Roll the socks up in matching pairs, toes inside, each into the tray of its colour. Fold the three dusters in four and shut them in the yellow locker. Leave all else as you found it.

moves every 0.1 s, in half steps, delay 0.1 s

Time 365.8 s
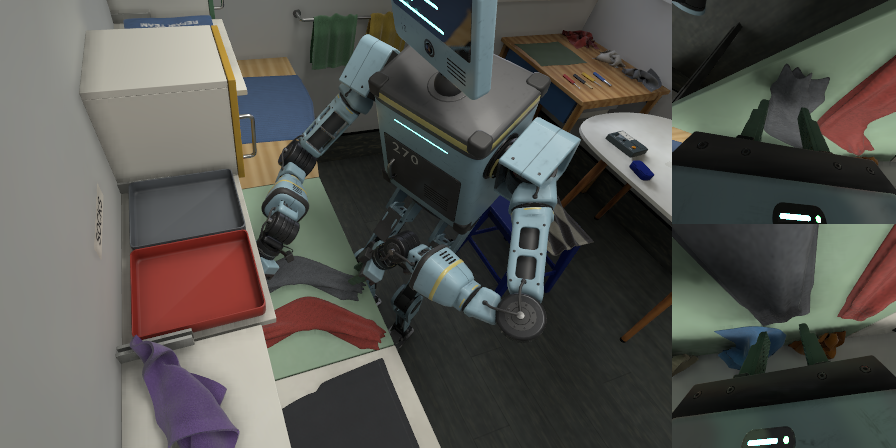C549 R457744397448575460561500421042e490709497 L538742412456589516465500406042e617683351

R538476514511488488500 L494466460503522503509
R551478516511488488500 L493470440503524503500
R560480520511488488500 L490470426503526503505
R568484524513488488500e495498506 L488474418504526505500e528446481
R568488526513488488500 L486480419502524506504
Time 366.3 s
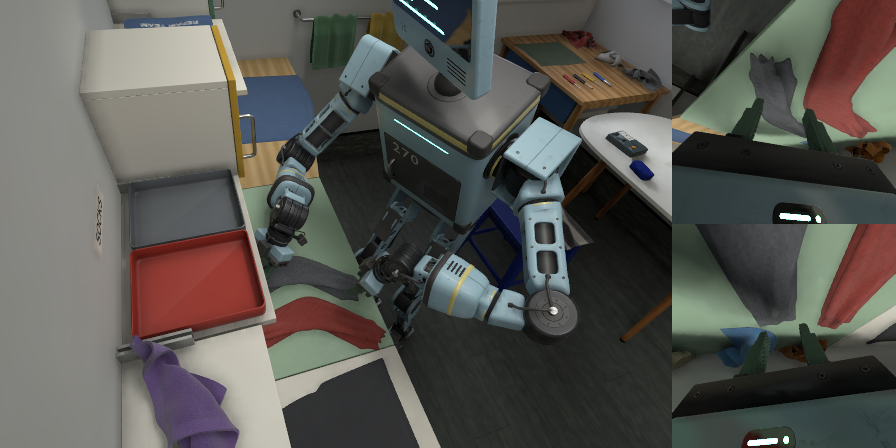C549 R470737402460583462569501428042e489708498 L536732397459587528446501416056e624670345

R570492525511486488500 L486486425501524504500
R574498526513486488500 L485494436503526503513
R576502525517486487500 L485502444503526503500
R579502520519486486500 L485508450502526501513
R587504518519484486500 L483514451502526501500
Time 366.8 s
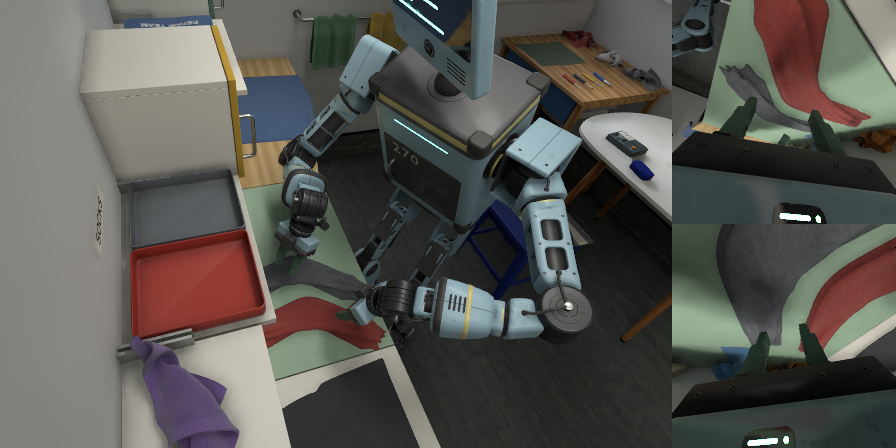C549 R488735408473591468577501437042e490710499 L533730379462585538430500429073e626664344

R591504517519484486500 L484516453503528503512
R588504516519486486500 L485516456501526504500
R587502512519484486500e514498464 L488514468501526502513
R584502509521484486500e499484461 L494510479502526501500
R575504505519486488500e492476459 L497506488502520501500
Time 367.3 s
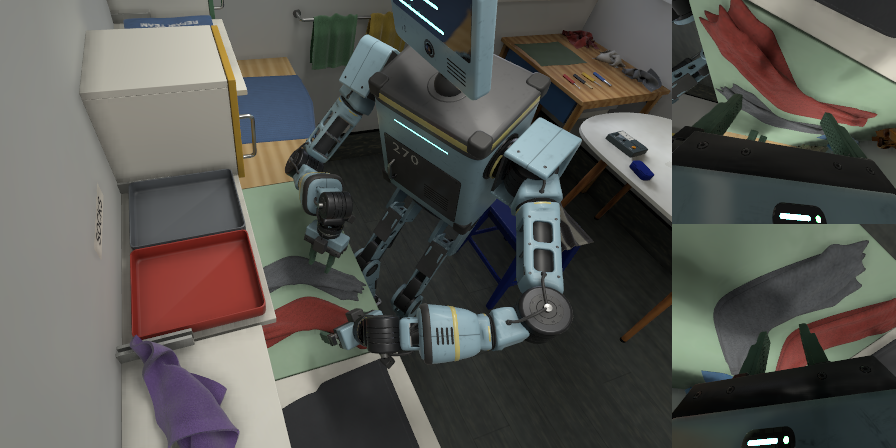C549 R515736413490598483587500451042e496712491 L529734367473583549413500451110e618669345

R569510500514488492500e491474461 L498502494501510502500
R564516498513490494500e493474462
R561524494511490495500e497476461
R557530489510490493500e499476461
R554536486510490493500e502474458
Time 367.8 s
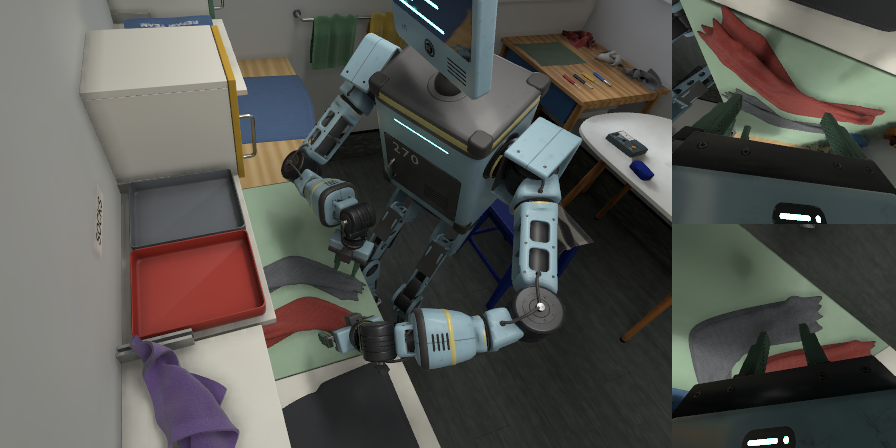C549 R533740413498600496592500461042e495705480 L528734365476582552410500457110e615669346

R540528488509492495500e504478465
R519514494e503490482
hold
hold
hold
